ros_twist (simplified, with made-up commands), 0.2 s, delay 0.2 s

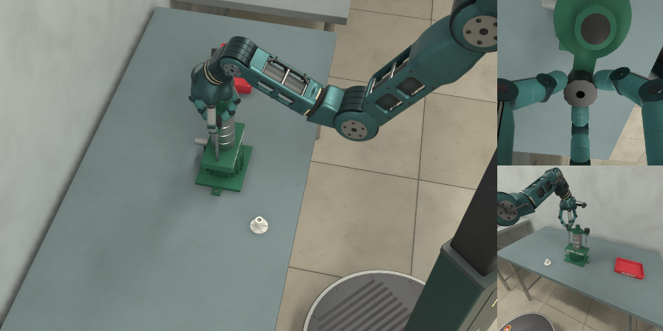R 486 266 254, 0 0 -100, -94 -35 0, 29, tips 0 -23 151, 20 12 152, -20 11 152. Base. Camera -355 781 1363, 49 -36 -79, -59 -81 0

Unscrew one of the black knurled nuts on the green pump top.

twist: {linear: {x: 0.001, y: 0.004, z: 0.000}, angular: {x: -0.01, y: 0.00, z: -2.06}}
gripper: {position: 0.040}
thumb: {thumb_x: 0.000, thumb_y: -0.030, thumb_z: 0.001}
index: {index_x: 0.016, index_y: 0.011, index_z: -0.001}
middle: {middle_x: -0.026, middle_y: 0.014, middle_z: 0.004}
cmd_vel: {linear: {x: 0.000, y: 0.000}, angular: {z: 0.00}}
